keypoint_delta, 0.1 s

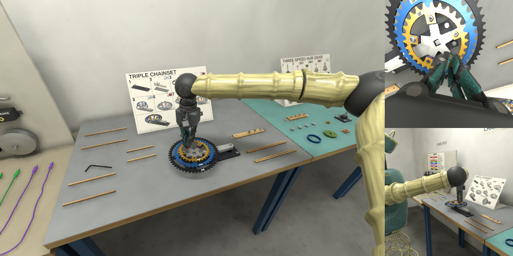R -15 448 532, 0 100 1, -93 0 38, 8. Base. Camera 1383, 0 59 81, 100 0 0

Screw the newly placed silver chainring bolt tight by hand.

R503501498489500495514500504
